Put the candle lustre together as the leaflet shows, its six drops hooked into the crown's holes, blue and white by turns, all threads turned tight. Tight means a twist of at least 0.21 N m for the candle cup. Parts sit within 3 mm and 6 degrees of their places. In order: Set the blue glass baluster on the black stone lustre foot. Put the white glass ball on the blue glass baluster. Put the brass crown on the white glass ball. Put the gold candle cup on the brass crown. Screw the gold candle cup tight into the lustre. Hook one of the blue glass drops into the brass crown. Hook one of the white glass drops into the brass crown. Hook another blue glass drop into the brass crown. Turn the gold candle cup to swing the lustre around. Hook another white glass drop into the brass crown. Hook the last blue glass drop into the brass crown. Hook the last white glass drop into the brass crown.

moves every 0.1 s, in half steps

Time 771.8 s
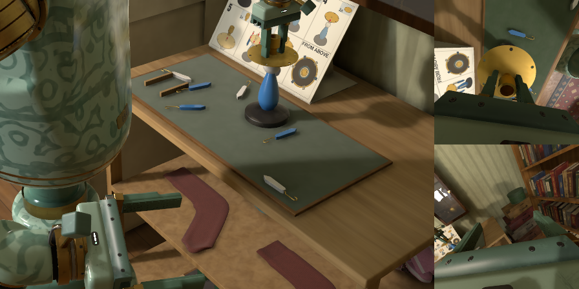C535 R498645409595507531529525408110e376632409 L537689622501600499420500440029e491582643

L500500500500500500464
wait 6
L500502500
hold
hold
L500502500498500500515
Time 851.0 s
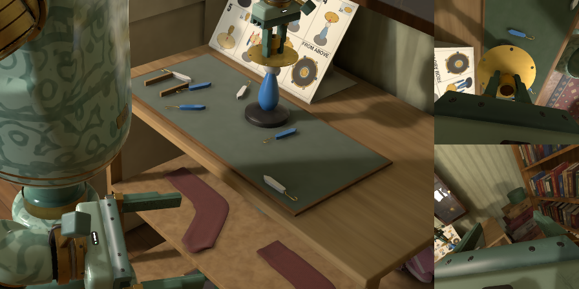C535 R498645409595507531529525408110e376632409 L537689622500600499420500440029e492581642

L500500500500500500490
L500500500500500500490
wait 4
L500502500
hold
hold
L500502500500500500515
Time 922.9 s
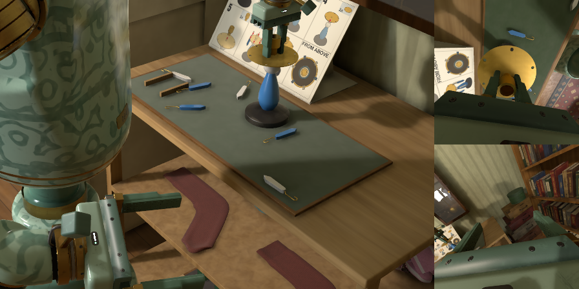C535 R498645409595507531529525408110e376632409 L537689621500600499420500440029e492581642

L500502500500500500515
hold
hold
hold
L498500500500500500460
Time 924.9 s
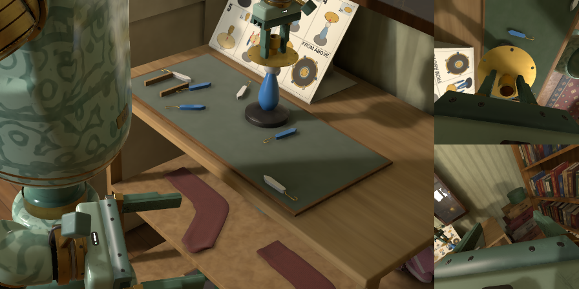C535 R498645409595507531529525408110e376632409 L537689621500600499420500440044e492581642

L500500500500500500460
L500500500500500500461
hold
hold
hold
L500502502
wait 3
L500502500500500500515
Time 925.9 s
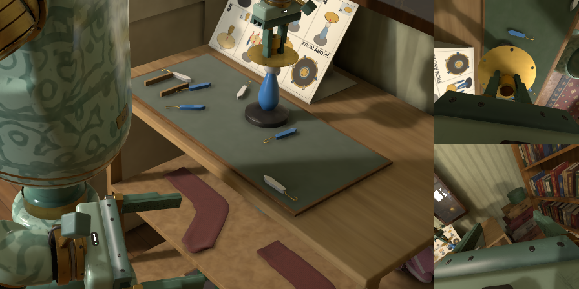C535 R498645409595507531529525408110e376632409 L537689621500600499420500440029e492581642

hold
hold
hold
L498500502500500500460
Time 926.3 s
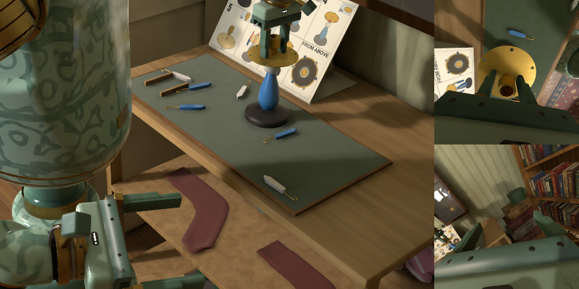C535 R498645409595507531529525408110e376632409 L537689621500600499420500440044e492581642

L498500502500500500460
L500502500500500500468
hold
hold
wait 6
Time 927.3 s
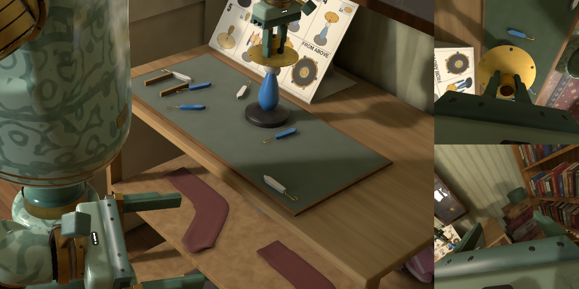C535 R498645409595507531529525408110e376632409 L537689621500600499420500440029e492581642

L500502500498500500515
hold
hold
hold
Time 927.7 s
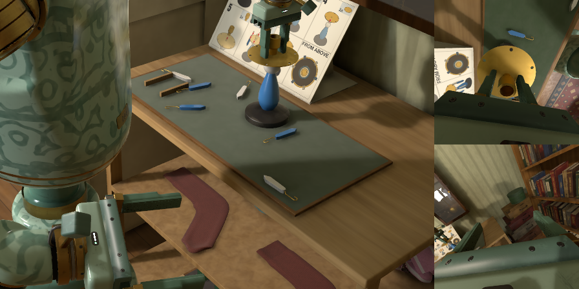C535 R498645409595507531529525408110e376632409 L537689621500600499420499440044e492581642

L500500500500500500460
L500500500500500500460
L500502500500500500460
L500502502500500498490
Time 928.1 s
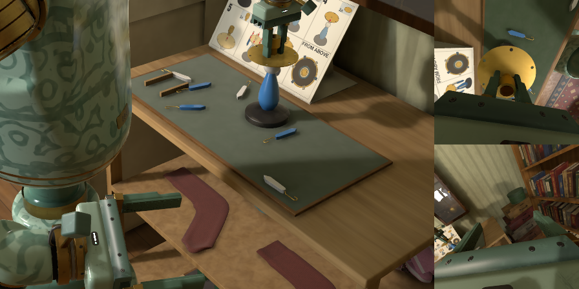C535 R498645409595507531529525408110e376632409 L537689621500600499420499440029e492581642

L500502502500500500490
L500502502500500500490
hold
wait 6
L498502502500500500515
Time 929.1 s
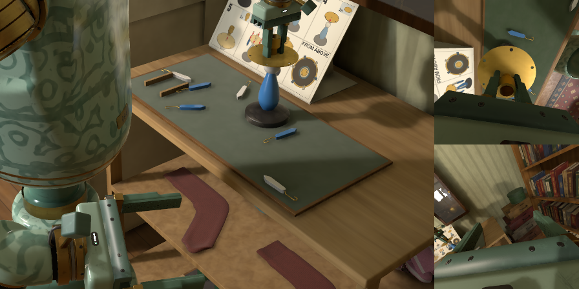C535 R498645409595507531529525408110e376632409 L537689621500600499420499440029e492581642

hold
L500500500
hold
L500500500500500500460
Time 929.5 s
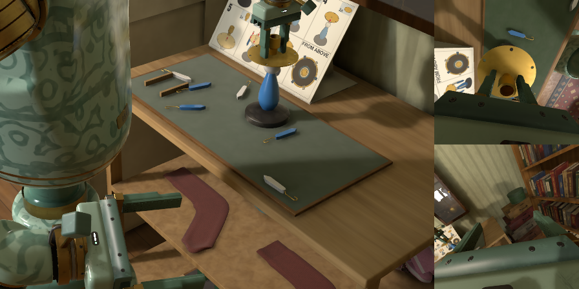C535 R498645409595507531529525408110e376632409 L537689621500600499420499440039e491581642

L500500500500500500460
L500500500500500500471
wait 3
L500502500
hold
hold
L500502500500500500515
hold
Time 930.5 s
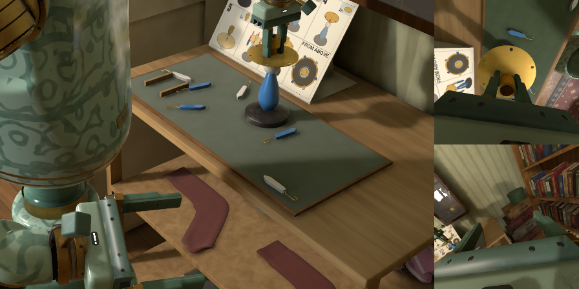C535 R498645409595507531529525408110e376632409 L537689621500600499420499440029e492581642

hold
hold
L500500500500500500460
L500500500500500500460
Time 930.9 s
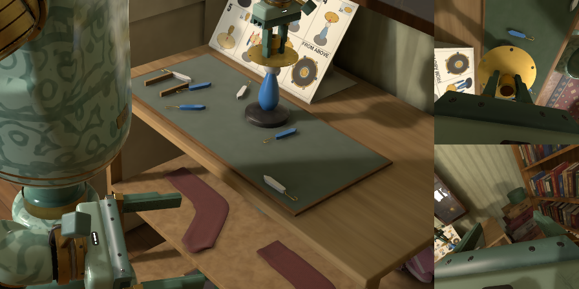C535 R498645409595507531529525408110e376632409 L537689621500600499420500440029e492581642

L498500500500500500468
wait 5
L500502500
hold
hold
hold
L498502502500500500515
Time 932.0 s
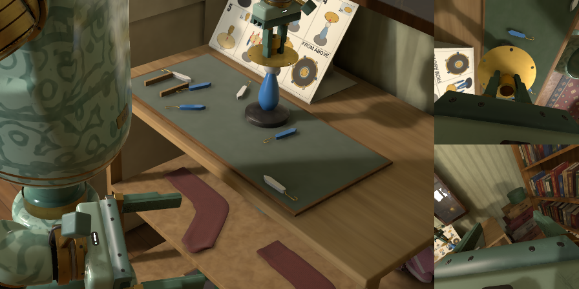C535 R498645409595507531529525408110e376632409 L537689621500600499420500440029e492581642

hold
hold
L500500500
L500500500500500500460e495504505
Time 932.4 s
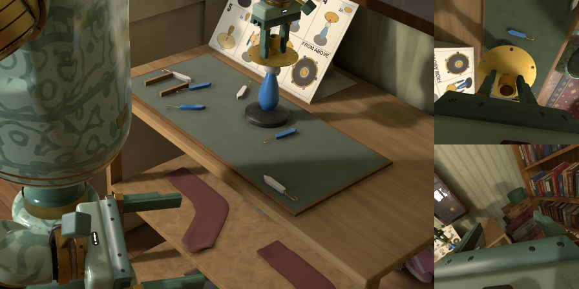C535 R498645409595507531529525408110e376632409 L537689621500600499420500440044e492581642

L500500500500500500460
L500500500500500500460
L500502500500500500490
L500502500500500500490
L500502500500500500490
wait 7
L500502500500500500515
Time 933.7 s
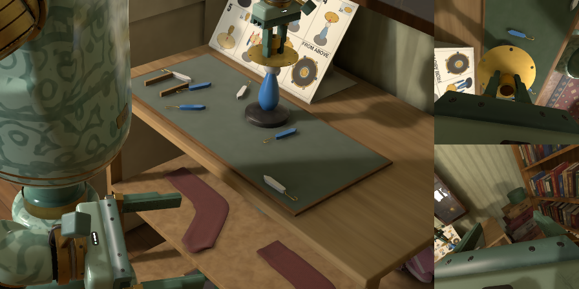C535 R498645409595507531529525408110e376632409 L537689621500600499420500440029e491582642

hold
hold
hold
L500500500500500500460
L500500500500500500460
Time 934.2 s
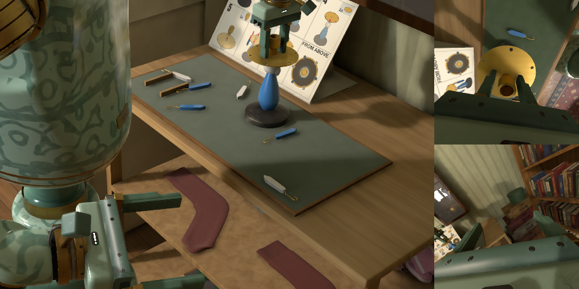C535 R498645409595507531529525408110e376632409 L537689621500600499420500440035e491582642

L500500500500500500465
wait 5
L500502500
hold
hold
L500502500500500500515
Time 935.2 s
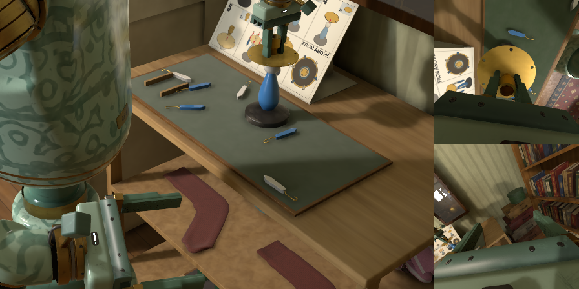C535 R498645409595507531529525408110e376632409 L537689621500600499420500440030e491582642

hold
hold
hold
L500500500498500500460
L500500500498500500460
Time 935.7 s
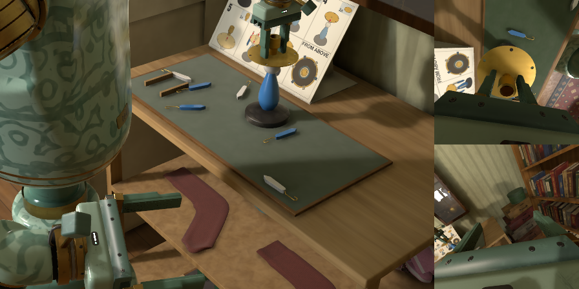C535 R498645409595507531529525408110e376632409 L537689621500600499420499440036e491582642

L498502500500500500464
hold
hold
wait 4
L500502502500500500515
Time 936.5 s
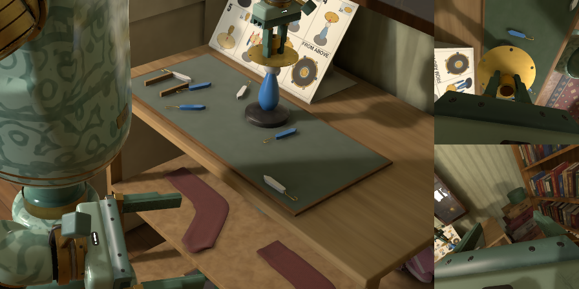C535 R498645409595507531529525408110e376632409 L537689621500600499420499440029e491582642

hold
hold
L498500500
L498500500500500500460
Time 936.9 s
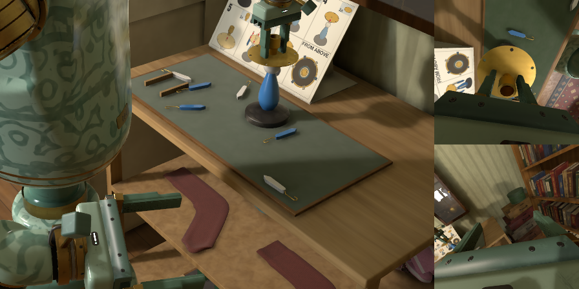C535 R498645409595507531529525408110e376632409 L537689621500600499420499440044e491582642

L500500500500500500460
L500500500500500500471
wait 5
L500502500
hold
hold
L500502500500500500515
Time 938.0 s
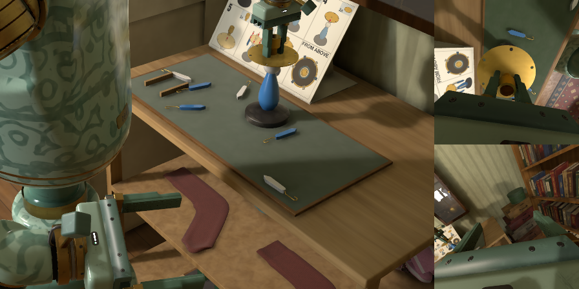C535 R498645409595507531529525408110e376632409 L537689621500600499420499440029e491582642

hold
hold
hold
L500500500500500500460
L500500500500500500460
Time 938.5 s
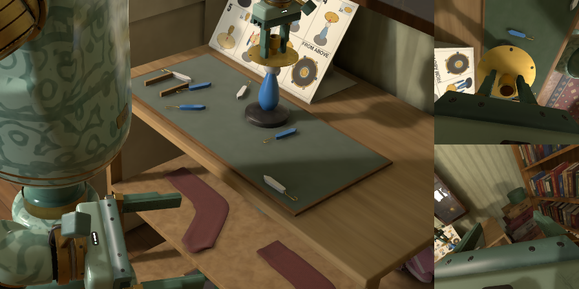C535 R498645409595507531529525408110e376632409 L537689621500600499420500440043e491582642

L500500500500500500460
L500500500500500500490
L500500500500500500490
L500500500500500500490
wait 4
L500502500
hold
hold
L500502500500500500515
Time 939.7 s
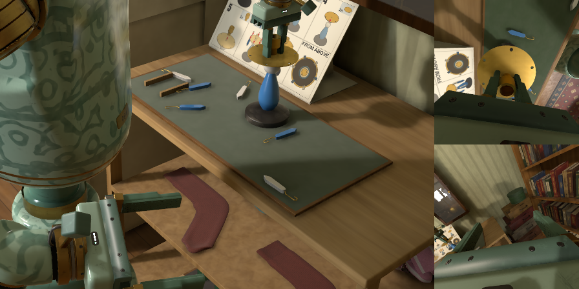C535 R498645409595507531529525408110e376632409 L537689621500600499420500440029e491582642

hold
hold
hold
L498500500500500500460
L498500500500500500460
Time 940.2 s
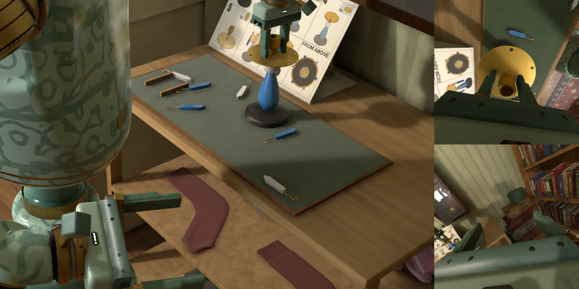C535 R498645409595507531529525408110e376632409 L537689621500600499420500440039e491582642

L500500500500500500461
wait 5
L500502500
hold
hold
L500502500500500500515
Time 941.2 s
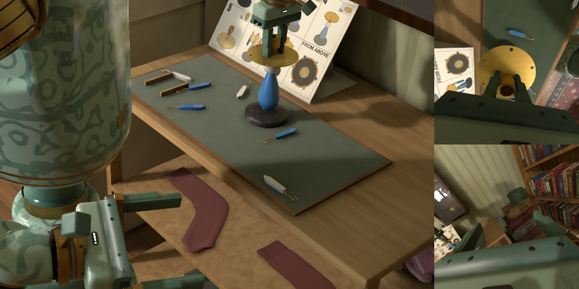C535 R498645409595507531529525408110e376632409 L537689621500600499420500440029e492582642

hold
hold
hold
L498500502498500498460
L498500502498500498460
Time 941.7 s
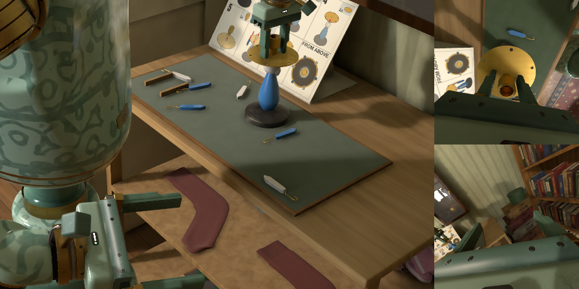C535 R498645409595507531529525408110e376632409 L537689621500600499420500440044e491582642

L500500500500500500460
L500502500500500500490
L500502500500500500490
L500502500500500500490
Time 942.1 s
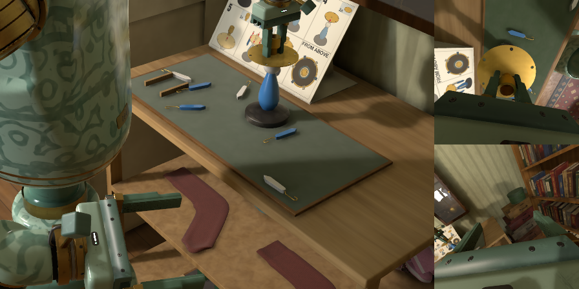C535 R498645409595507531529525408110e376632409 L537689622501600499420500440029e491582643

hold
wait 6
L500502500500500500515
hold
hold
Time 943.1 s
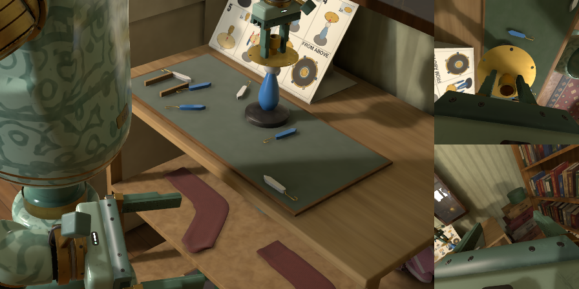C535 R498645409595507531529525408110e376632409 L537689621501600499420500440043e491582643

hold
L500500500500500500460
L500500500500500500460
L500500500500500500460
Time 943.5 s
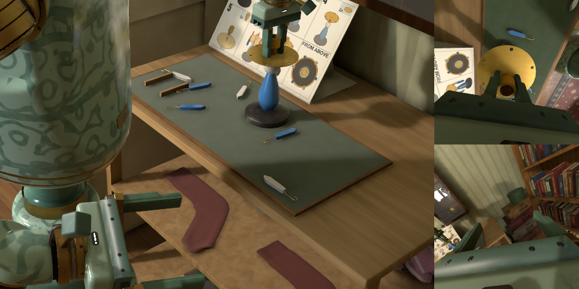C535 R498645409595507531529525408110e376632409 L537689621500600499420500440029e491582643

L500500500500500500490
L500500500500500500490
L500500500500500500490
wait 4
L500502500
hold
hold
L500502500500500500515
hold
hold
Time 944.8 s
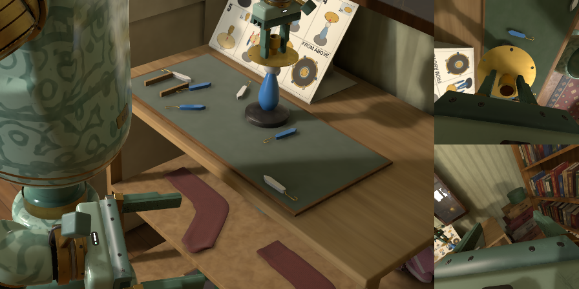C535 R498645409595507531529525408110e376632409 L537689621500600499420500440044e491582642

hold
L500500500500500500460
L500500500500500500460
L498502500500500500465
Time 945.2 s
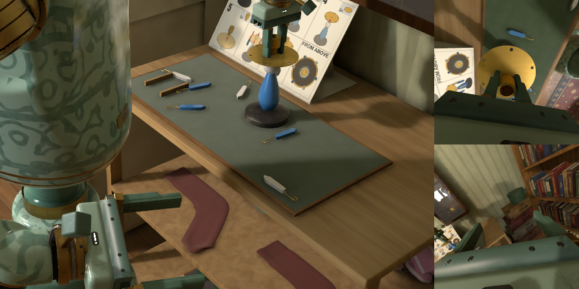C535 R498645409595507531529525408110e376632409 L537689621500600499420500440029e491582642

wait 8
L500502500500500500515
hold
hold
L498500500
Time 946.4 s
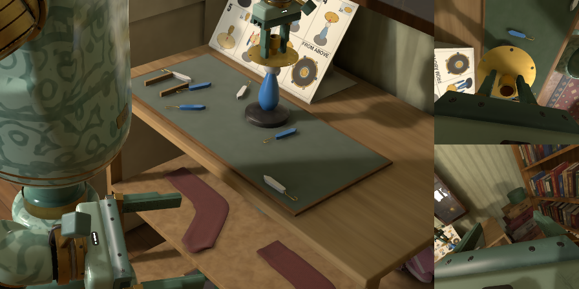C535 R498645409595507531529525408110e376632409 L537689621500600499420500440044e491582642

L498500500500500500460
L500500500500500500460
L500500500500500500470
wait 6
L500502500
hold
hold
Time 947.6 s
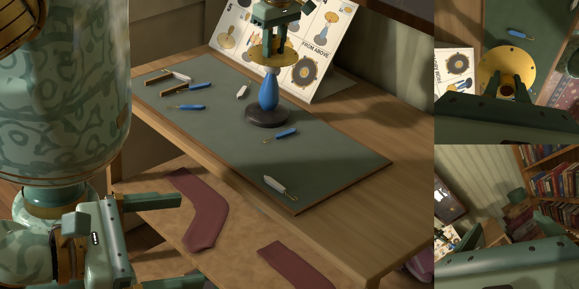C535 R498645409595507531529525408110e376632409 L537689621500600499420500440029e491582642

hold
L500502500500500500515
hold
hold
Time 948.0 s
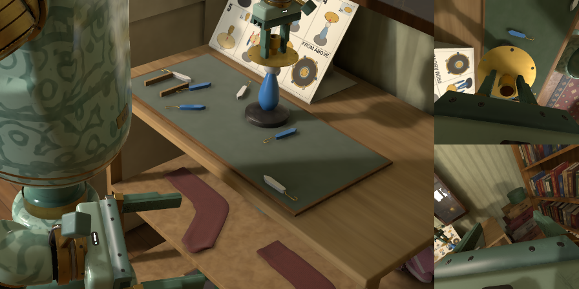C535 R498645409595507531529525408110e376632409 L537689621500600499420500440044e491582642

L498500500
L498500500500500500460
L500500500500500500460
L500502500500500500471
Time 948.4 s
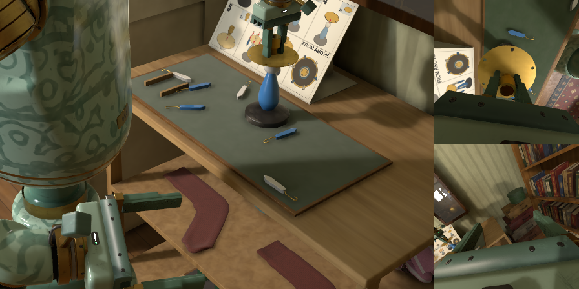C535 R498645409595507531529525408110e376632409 L537689621500600499420500440029e491582642

hold
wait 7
L500502500500500500515
hold
L498500502
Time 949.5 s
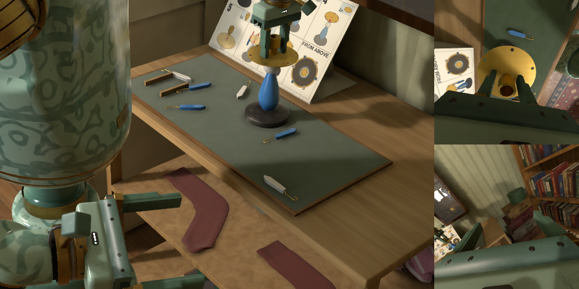C535 R498645409595507531529525408110e376632409 L537689621500600499420500440044e491582642

hold
L500500500500500500460
L500500500500500500460
L500500500500500500471
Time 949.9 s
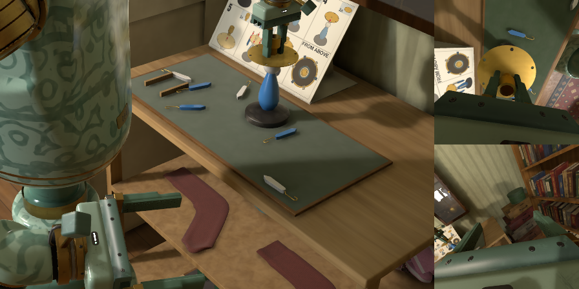C535 R498645409595507531529525408110e376632409 L537689621500600499420500440029e491582642

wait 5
L500502500
hold
hold
L500502500500500500515
hold
hold
